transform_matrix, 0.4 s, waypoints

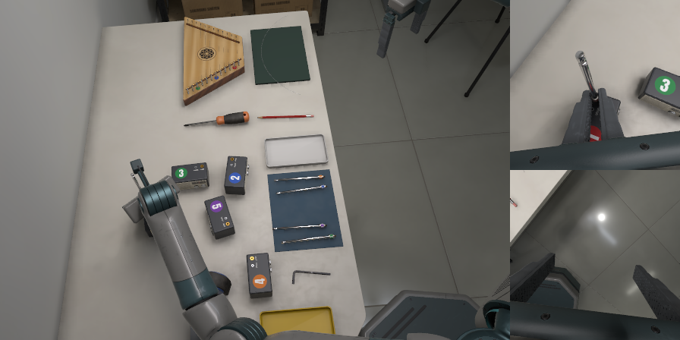R 721 -334 213, 0 0 -100, 0 -100 0, 128. L 856 461 75, 58 0 -82, 0 -100 0, 12. Camera 228 550 1126, 41 -30 -86, -64 -77 -4
right matrix: 1.000 -0.001 -0.002 0.721 -0.001 -1.000 -0.001 -0.334 -0.002 0.001 -1.000 0.213; gripper: 0.128
left matrix: 0.816 0.004 0.578 0.856 0.006 -1.000 -0.002 0.461 0.578 0.005 -0.816 0.075; gripper: 0.012

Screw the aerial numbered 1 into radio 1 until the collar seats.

right matrix: 1.000 -0.001 -0.001 0.721 -0.001 -1.000 -0.001 -0.333 -0.001 0.001 -1.000 0.213
left matrix: 0.806 0.187 0.561 0.856 0.156 -0.982 0.103 0.460 0.570 0.004 -0.821 0.072; gripper: 0.023
